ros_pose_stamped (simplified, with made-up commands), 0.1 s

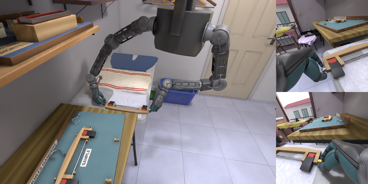R 402 -374 755, -22 63 -74, 95 32 -1, 3, tips 15 34 125, 16 60 126, 7 45 63, -10 43 56. L 276 -42 754, 14 -40 -91, -94 -35 1, 11, tips 15 -28 124, 15 -66 126, 6 -43 73, -10 -40 66. Base. Camera 1095 288 1500, -73 -39 -56, -50 87 4
right_pose: {position: {x: 0.4016, y: -0.3744, z: 0.7553}, orientation: {x: -0.545, y: -0.758, z: -0.205, w: 0.294}}
right_gripper: {position: 0.0031}
right_thumb: {thumb_x: 0.0152, thumb_y: 0.0344, thumb_z: 0.1247}
right_index: {index_x: 0.0157, index_y: 0.0597, index_z: 0.1255}
right_middle: {middle_x: 0.0068, middle_y: 0.0454, middle_z: 0.0627}
right_ring: {ring_x: -0.0101, ring_y: 0.0433, ring_z: 0.0556}
left_pose: {position: {x: 0.2763, y: -0.0419, z: 0.7536}, orientation: {x: 0.804, y: -0.555, z: 0.173, w: 0.127}}
left_gripper: {position: 0.0113}
left_thumb: {thumb_x: 0.0152, thumb_y: -0.0280, thumb_z: 0.1242}
left_index: {index_x: 0.0152, index_y: -0.0657, index_z: 0.1257}
left_middle: {middle_x: 0.0062, middle_y: -0.0428, middle_z: 0.0731}
left_ring: {ring_x: -0.0099, ring_y: -0.0403, ring_z: 0.0659}
base: {forward: 0.0000, left: 0.0000, turn_left: 0.000}

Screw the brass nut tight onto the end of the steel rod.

right_pose: {position: {x: 0.4025, y: -0.3742, z: 0.7558}, orientation: {x: -0.545, y: -0.758, z: -0.205, w: 0.294}}
right_gripper: {position: 0.0000}
right_thumb: {thumb_x: 0.0169, thumb_y: 0.0455, thumb_z: 0.1216}
right_index: {index_x: 0.0171, index_y: 0.0483, index_z: 0.1221}
right_middle: {middle_x: 0.0068, middle_y: 0.0455, middle_z: 0.0628}
right_ring: {ring_x: -0.0100, ring_y: 0.0433, ring_z: 0.0555}
left_pose: {position: {x: 0.2780, y: -0.0407, z: 0.7528}, orientation: {x: 0.812, y: -0.514, z: 0.071, w: 0.266}}
left_thumb: {thumb_x: 0.0152, thumb_y: -0.0273, thumb_z: 0.1242}
left_index: {index_x: 0.0150, index_y: -0.0645, index_z: 0.1256}
left_middle: {middle_x: 0.0060, middle_y: -0.0430, middle_z: 0.0733}
left_ring: {ring_x: -0.0099, ring_y: -0.0403, ring_z: 0.0660}
base: {forward: -0.0001, left: 0.0000, turn_left: 0.000}
